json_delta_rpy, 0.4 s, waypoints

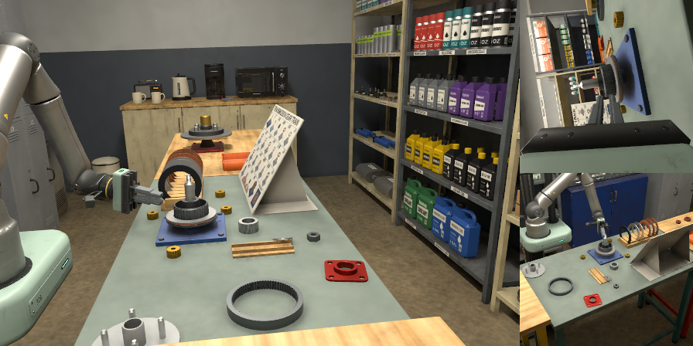R 311 346 900, 92 -35 -16, -13 10 -99, 10. Base. Camera 474 -727 1247, 10 96 -26, 99 -11 -3

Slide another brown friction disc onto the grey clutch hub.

{"arm": {"position": {"x": 2.6, "y": 78.3, "z": 54.8}, "rotation": {"roll": 20.7, "pitch": 9.8, "yaw": -8.6}, "grip": 0.17}}
